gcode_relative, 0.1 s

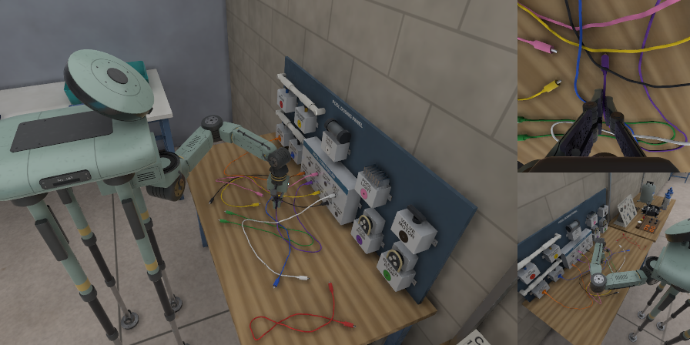R 661 -59 60, 0 0 -100, 79 -61 0, 2. Base. Camera 216 -988 1072, 28 72 -63, 93 -36 0

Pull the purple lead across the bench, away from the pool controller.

G91 G1 X-6.2 Y-5.1 Z18.7 A0.1 B0.0 C-5.0 S0.2
